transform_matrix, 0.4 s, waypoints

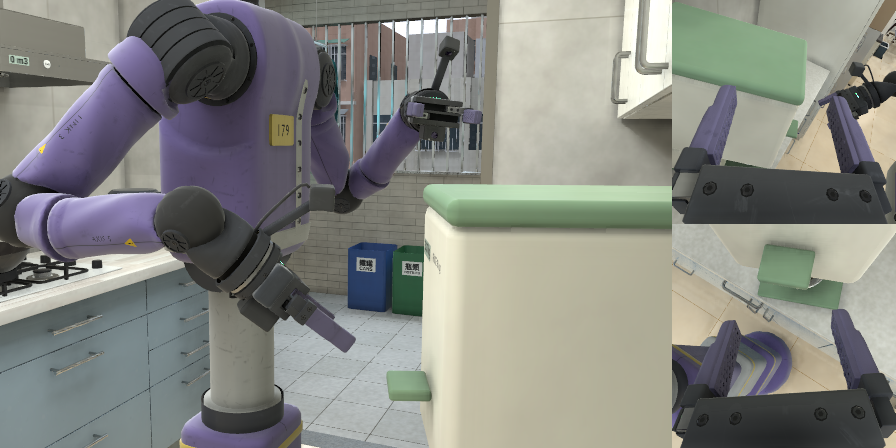R 215 -188 302, 62 46 -64, 60 -80 0, 68. L 272 87 527, 43 -90 -7, -90 -43 11, 68. Camera 441 -752 490, -36 92 -14, 93 37 1
right matrix: 0.513 0.598 0.616 0.215 0.381 -0.802 0.461 -0.188 0.769 -0.001 -0.639 0.302; gripper: 0.068
left matrix: 0.129 -0.895 0.427 0.272 -0.018 -0.432 -0.901 0.087 0.992 0.108 -0.071 0.527; gripper: 0.068

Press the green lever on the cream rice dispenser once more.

done
